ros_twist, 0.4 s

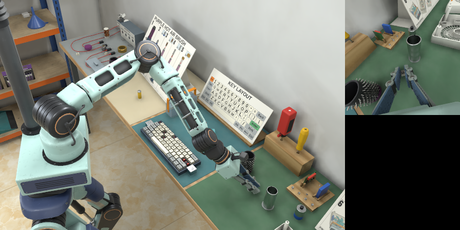R 671 -158 813, 64 -28 -72, -42 -91 -1, 14. Base. Camera 198 -864 1838, 17 74 -65, 97 -22 0

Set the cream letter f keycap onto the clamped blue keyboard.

twist: {linear: {x: -0.009, y: -0.003, z: 0.115}, angular: {x: 0.00, y: 0.00, z: 0.00}}
gripper: {position: 0.007}
cmd_vel: {linear: {x: 0.000, y: 0.000}, angular: {z: 0.000}}
